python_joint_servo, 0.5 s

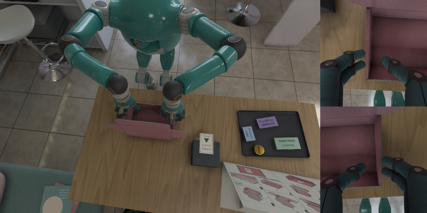R joints 138 36 -84 70 -76 91 -29, 585 14 107, 10 -1 -100, 4 -100 2, 28, tips 0 -23 145, 12 22 146, -12 22 147. L joints 136 71 -91 91 -73 88 -39, 576 216 105, 7 0 -100, 5 -100 0, 29, tips 0 23 145, 12 -23 147, -12 -23 147. Torso joints 327. Base. Camera 832 247 891, -35 -11 -93, -17 98 -5
right.servo_j([2.401, 0.630, -1.473, 1.222, -1.333, 1.588, -0.509])
right.gripper.move(0.028)
right.move_thumb(0.000, -0.023, 0.145)
right.move_index(0.012, 0.022, 0.146)
right.move_middle(-0.012, 0.022, 0.147)
left.servo_j([2.377, 1.236, -1.587, 1.588, -1.281, 1.540, -0.676])
left.gripper.move(0.029)
left.move_thumb(0.000, 0.023, 0.145)
left.move_index(0.012, -0.023, 0.147)
left.move_middle(-0.012, -0.023, 0.147)
torso.move(0.327)
base.move(0.000, 0.000, 0.000)

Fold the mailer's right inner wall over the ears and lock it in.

right.servo_j([2.405, 0.598, -1.471, 1.190, -1.334, 1.591, -0.507])
right.gripper.move(0.029)
right.move_middle(-0.012, 0.022, 0.146)
left.servo_j([2.380, 1.208, -1.581, 1.578, -1.279, 1.544, -0.657])
left.move_index(0.012, -0.023, 0.146)
